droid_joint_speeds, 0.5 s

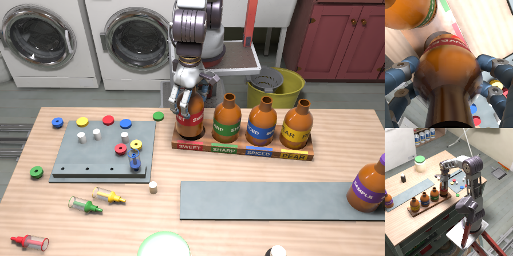R joints 12 11 121 0 47 26, 713 -86 156, 3 0 -100, 79 -61 2, 68, tips 19 -43 146, 18 41 146, -18 42 146, -18 -44 146. Torso joints 399. Base. Camera 1468 -141 862, -68 6 -73, 8 100 1

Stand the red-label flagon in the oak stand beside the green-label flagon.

[-0.03, 0.01, 0.09, 0.00, -0.10, 0.01, 0.58, 0.000, 0.000, 0.000, 0.000, 0.000, 0.000, 0.000, 0.000, 0.000, 0.000, 0.000, 0.000, 0.000, 0.000, 0.000, 0.000]
